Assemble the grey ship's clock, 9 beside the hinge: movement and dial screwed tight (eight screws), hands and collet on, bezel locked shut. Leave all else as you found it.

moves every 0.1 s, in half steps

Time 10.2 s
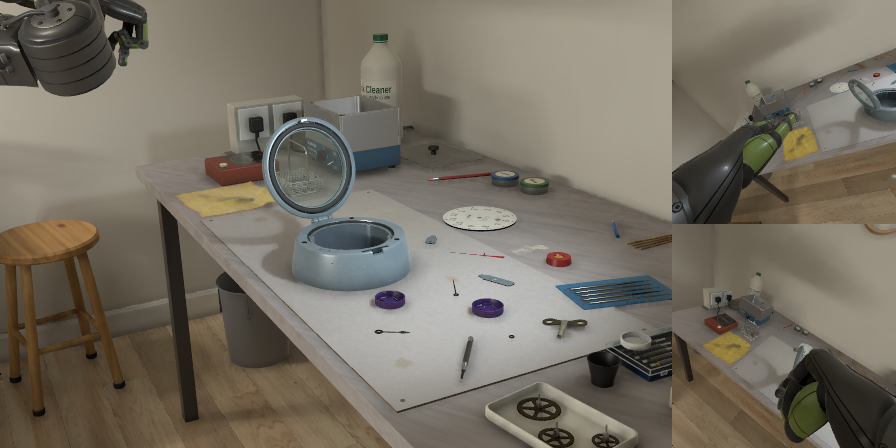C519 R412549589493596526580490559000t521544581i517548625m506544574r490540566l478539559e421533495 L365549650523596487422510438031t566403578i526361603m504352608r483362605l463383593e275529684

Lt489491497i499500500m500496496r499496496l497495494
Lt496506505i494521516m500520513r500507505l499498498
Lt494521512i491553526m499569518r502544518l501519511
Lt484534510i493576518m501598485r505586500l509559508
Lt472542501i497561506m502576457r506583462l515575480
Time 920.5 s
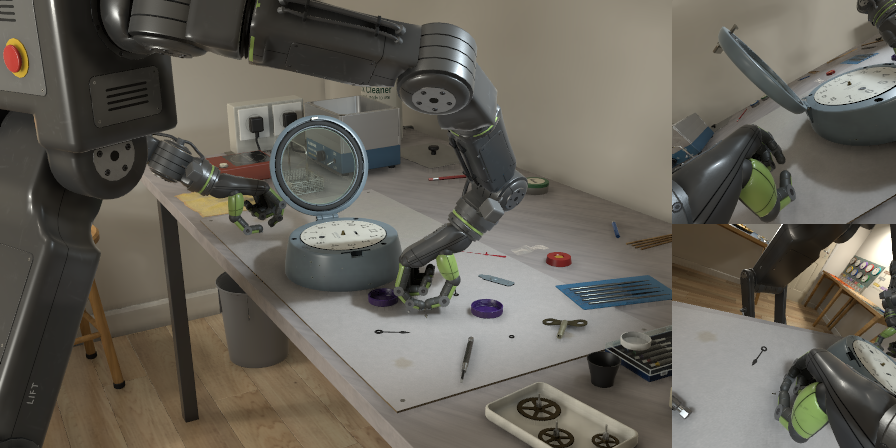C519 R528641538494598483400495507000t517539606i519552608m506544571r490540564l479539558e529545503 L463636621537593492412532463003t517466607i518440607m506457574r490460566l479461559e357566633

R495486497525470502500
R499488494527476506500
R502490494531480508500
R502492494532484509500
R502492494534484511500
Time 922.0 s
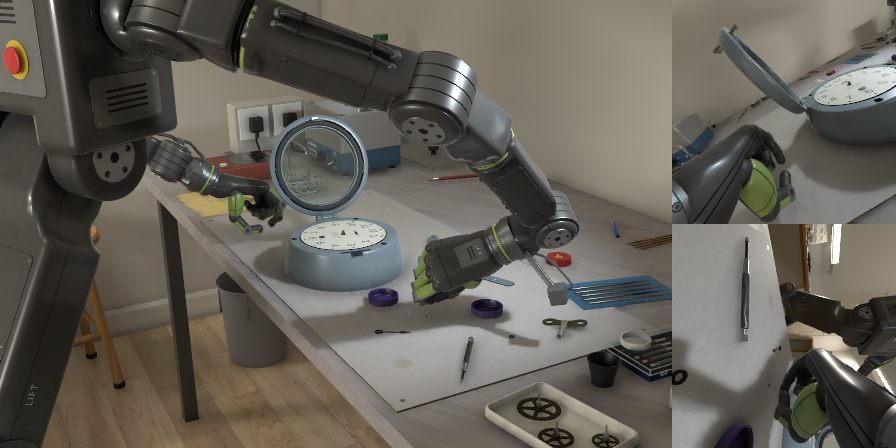C519 R531636537461570560412491454000t517539606i519552608m506544571r490540564l479539558e527551492 L463636621537593492412532463003t517466607i518440607m506457574r490460566l479461559e357566634

R501496498520492506500
hold
hold
R497498498
hold
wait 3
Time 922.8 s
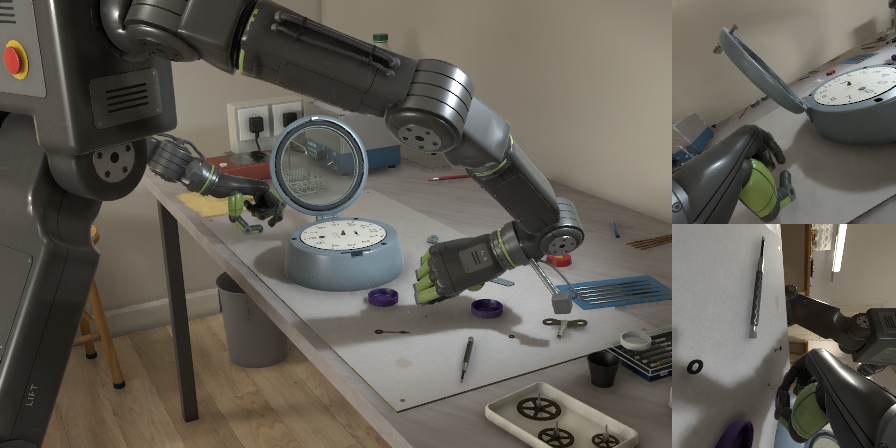C519 R531636537458566563413492451000t517539606i519552608m506544571r490540564l479539558e526554493 L463636621537593492412532463003t517466607i518440607m506457574r490460566l479461559e357566634

hold
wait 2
R479476527502492501500
R462452554502484501500
R456442567503480499500
R454444565502482501500
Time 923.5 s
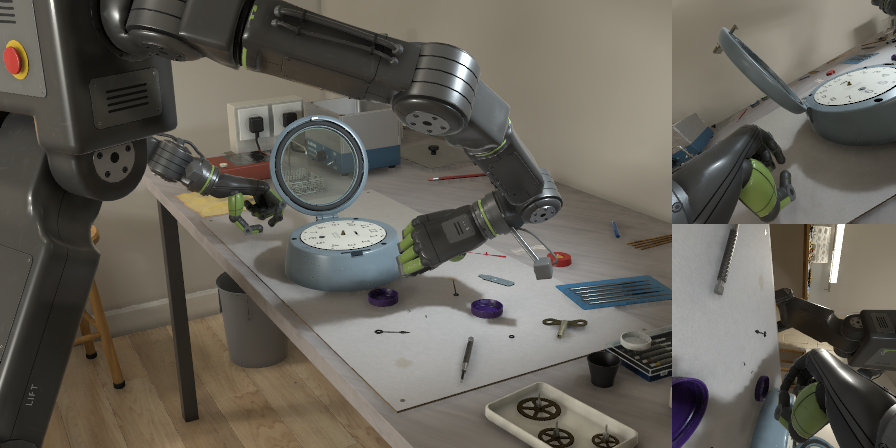C519 R523627548451565558419492441000t517539606i519552608m506544571r490540564l479539558e528549494 L463636621537593492412532463003t517466607i518440607m506457574r490460566l479461559e357566634

R452450564503484502500
R449458562503486502500
R444474559502490501500e504490534
R441488557
R438496557
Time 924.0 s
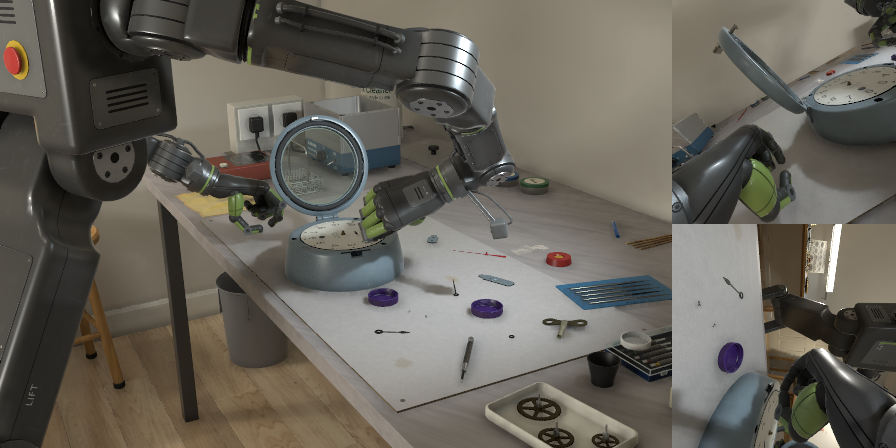C519 R509620565446564554425492434000t517539606i519552608m506544571r490540564l479539558e529546501 L463636621537593492412532463003t517466607i518440607m506457574r490460566l479461559e357566634

R437498554
R436498556
R436500556
R437500554
R437498554
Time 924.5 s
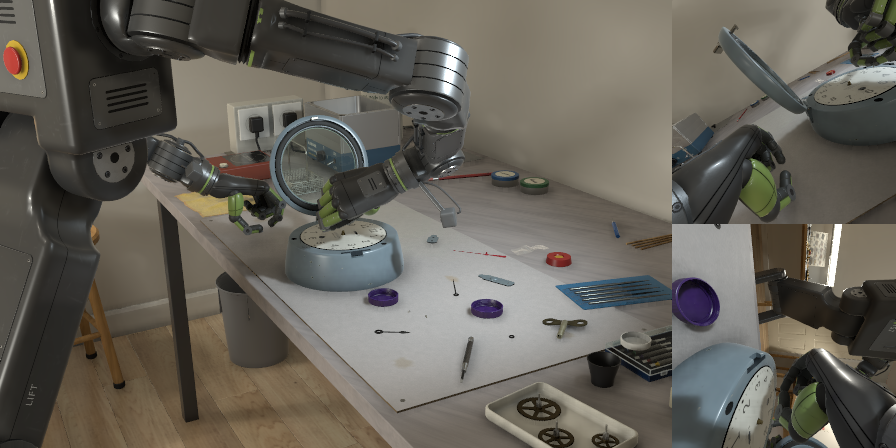C519 R492620580445564554425492434000t517539606i519552608m506544571r490540564l479539558e527549510 L463636621537593492413532463003t517466607i518440607m506457574r490460566l479461559e357566634

R439498555
R440500554
R453506541e486510543
R471510526e488508533
R485512512
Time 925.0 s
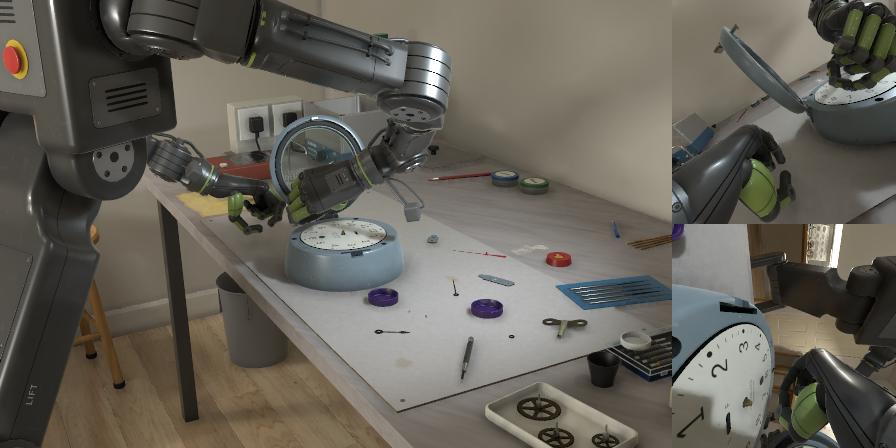C519 R480622592445564554425492434000t517539606i519552608m506544571r490540564l479539558e524551521 L463636621537593492413532463003t517466607i518440607m506457574r490460566l479461559e357566634

R496514499
R499508497
hold
hold
hold
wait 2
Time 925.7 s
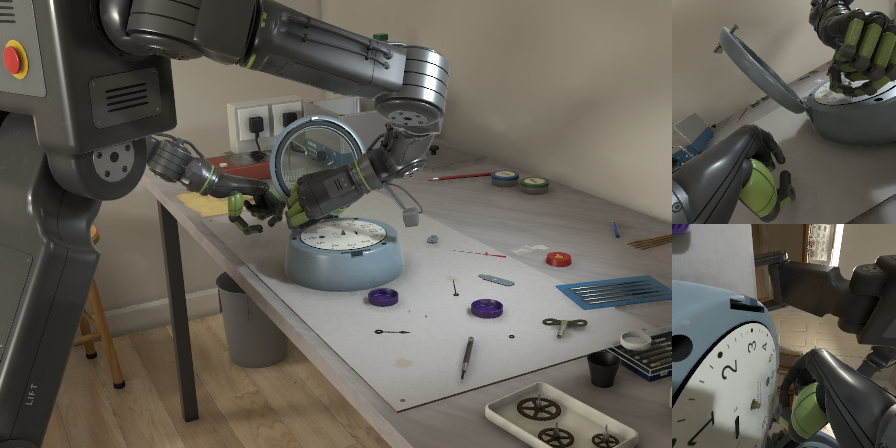C519 R480624592445564555425492434000t517539606i519552608m506544571r490540564l479539558e523553522 L463636621537593492413532463003t517466607i518440607m506457574r490460566l479461559e357566634

R501500498503504502500
R501502498508506506500
R501502498511508505500
R501502498511508505500
R501502496510506507500
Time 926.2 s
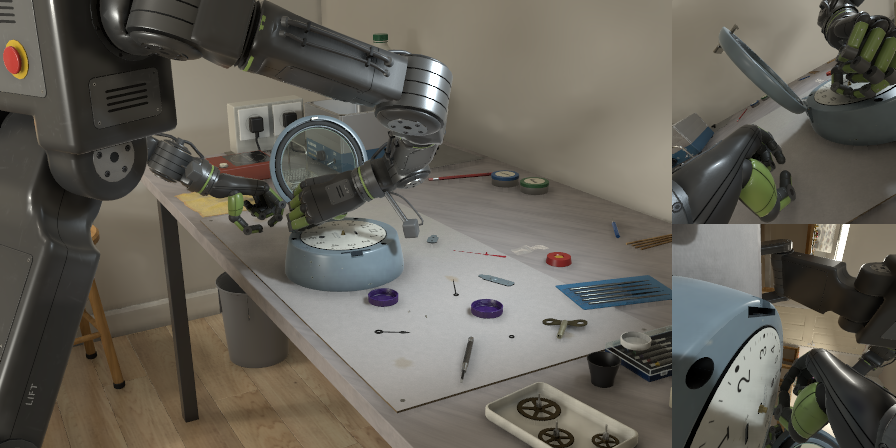C519 R480624592446557562422494438000t517539606i519552608m506544571r490540564l479539558e523555518 L463636621537593492413532463003t517466607i518440607m506457574r490460566l479461559e357566634

R501502498508506506500
R500500500505504503500
hold
hold
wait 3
R499500497
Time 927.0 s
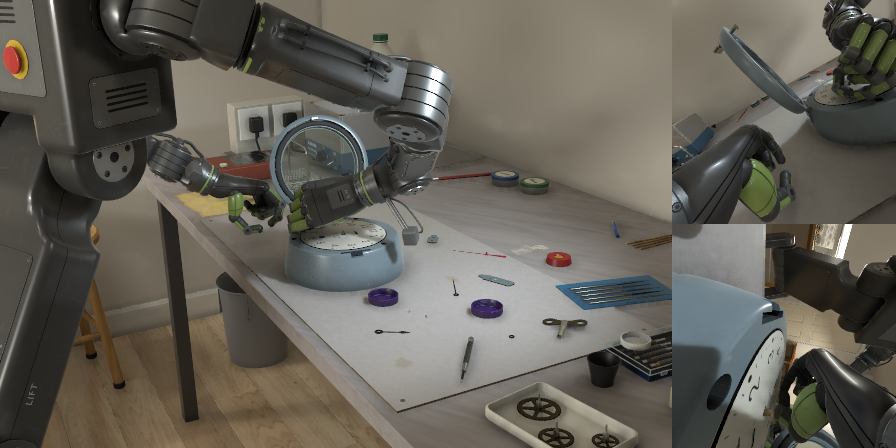C519 R481625592446553565420494440000t517539606i519552608m506544571r490540564l479539558e523557516 L463636621537593492413532463003t517466607i518440607m506457574r490460566l479461559e357566634

hold
R498500499
hold
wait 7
R498500499
R499500497
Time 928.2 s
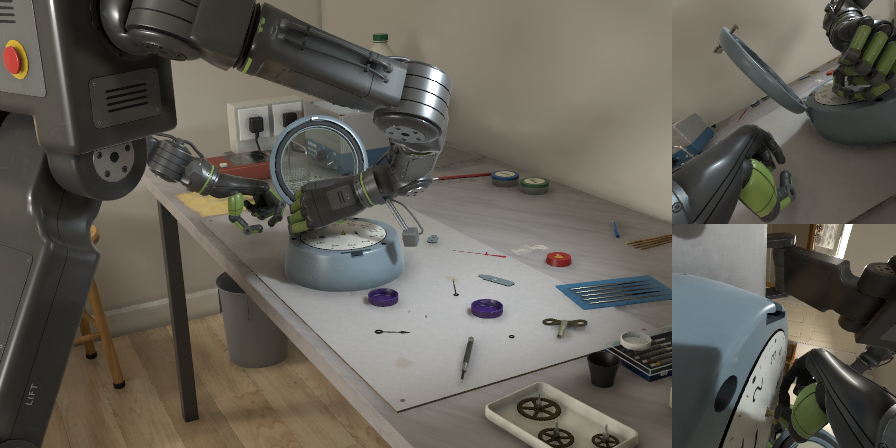C519 R481625592446554565420494440000t517539606i519552608m506544571r490540564l479539558e523557516 L463636621537593492413532463003t517466607i518440607m506457574r490460566l479461559e357566634

hold
hold
hold
hold
hold
hold
R498498499
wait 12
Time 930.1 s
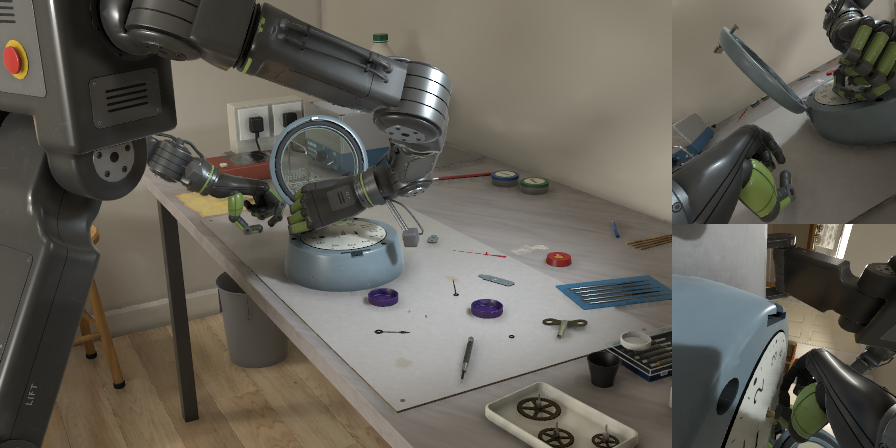C519 R481625592446553565420494440000t517539606i520552608m506544571r490540564l479539558e523557516 L463636621537593492413532463003t517466607i518440607m506457574r490460566l479461559e357566634

hold
R499498497
hold
hold
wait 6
R498494499t501500500i500500499
